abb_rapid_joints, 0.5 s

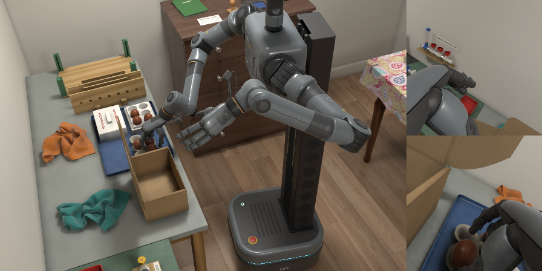R joints 40 38 -76 101 0 -57 95, 563 -3 62, 15 19 -97, 99 2 16, 35, tips 17 11 124, 27 81 125, 6 43 75, -13 41 67. L joints -48 63 76 132 -99 60 -96, 418 395 486, 68 -45 -57, -56 -83 -1, 96, tips 17 13 122, 29 -106 123, 6 -107 125, -18 -107 121. Torso joints 765. Base. Camera 496 1480 1456, -8 -73 -68, -98 16 -6
T_ROB_R: MoveAbsJ [39.7,38.4,-75.7,100.5,0.2,-57.4,94.8], vmax, fine, tool0;
T_ROB_R: g_MoveTo 34.6;
T_ROB_R: Set_thumb [16.8,11.0,123.6];
T_ROB_R: Set_index [26.6,80.8,125.0];
T_ROB_R: Set_middle [5.6,43.4,74.9];
T_ROB_R: Set_ring [-13.1,40.6,66.6];
T_ROB_L: MoveAbsJ [-47.8,63.4,75.9,131.6,-98.9,59.9,-95.5], vmax, fine, tool0;
T_ROB_L: g_MoveTo 96.0;
T_ROB_L: Set_thumb [16.9,12.6,122.0];
T_ROB_L: Set_index [29.1,-106.0,123.5];
T_ROB_L: Set_middle [5.6,-106.9,124.6];
T_ROB_L: Set_ring [-18.0,-107.0,121.0];
Set_torso [765.1];
Set_base [0.0,0.0,0.0];

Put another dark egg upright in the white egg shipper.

T_ROB_R: MoveAbsJ [39.1,37.9,-75.9,99.4,-0.7,-56.7,95.2], vmax, fine, tool0;
T_ROB_R: g_MoveTo 30.3;
T_ROB_R: Set_thumb [16.8,16.0,123.6];
T_ROB_R: Set_index [26.6,75.8,125.0];
T_ROB_R: Set_middle [5.6,43.4,75.1];
T_ROB_R: Set_ring [-13.3,40.6,66.1];
